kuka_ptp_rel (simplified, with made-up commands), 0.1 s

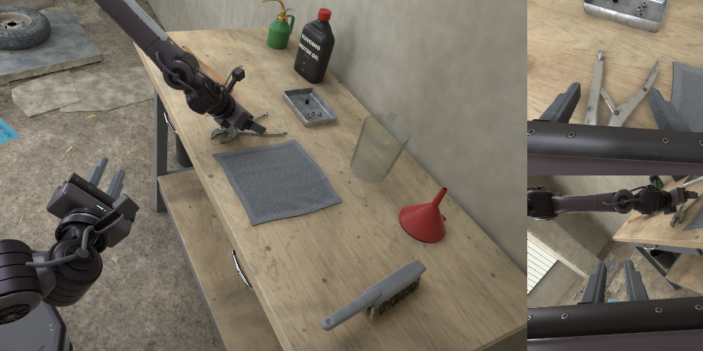R joints 65 17 -112 66 9 55 -80, 441 141 1075, -34 93 -10, 76 21 -62, 22. L joints 28 52 -60 52 -1 -43 -68, 529 635 895, 39 69 -62, 87 -49 0, 86. Torso joints 931. Camera 770 -290 1600, -13 72 -68, 93 33 17

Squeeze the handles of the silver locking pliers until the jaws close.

L: PTP_REL {A1 0.20, A2 -0.69, A3 -0.26, A4 -1.11, A5 0.34, A6 0.44, A7 -0.16}
L: GRIP(102.1)
